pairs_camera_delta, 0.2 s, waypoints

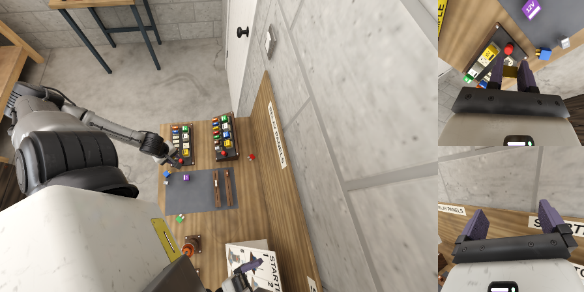R 117 340 418, 83 -53 -20, 38 79 -48, 94. L -215 56 818, 23 35 91, -76 65 -6, 28. Base. Head 56 69. Camera 906, 0 -36 -93

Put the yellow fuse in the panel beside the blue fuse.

R: position x=+0 y=+0 z=+0 | L: position x=-5 y=-30 z=+13 rotation rx=+13.5 ry=-1.7 rz=+10.4 grip=-6 | base forward=+0 left=+0 turn_left=+0.0 | head pan=-0.1 tilt=+0.0
